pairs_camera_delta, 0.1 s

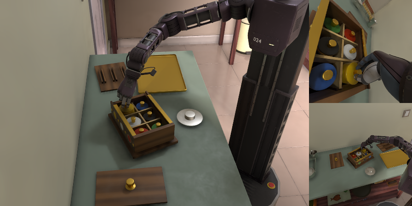R -115 2 1309, -23 70 68, -23 64 -73, 12, tips 13 27 104, 20 50 105, 5 53 105, -8 34 50, -18 34 45. Base. Camera 914, 1 -78 -62

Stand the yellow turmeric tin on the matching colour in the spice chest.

position x=+0 y=+13 z=+10 rotation rx=-0.1 ry=+0.0 rz=+0.1 grip=-12 thumb thumb_x=+0 thumb_y=+3 thumb_z=-1 index index_x=+0 index_y=-2 index_z=+0 middle middle_x=+0 middle_y=-3 middle_z=-1 ring ring_x=+0 ring_y=+0 ring_z=-1 little little_x=+1 little_y=+1 little_z=-2 | base forward=+0 left=+0 turn_left=+0.0
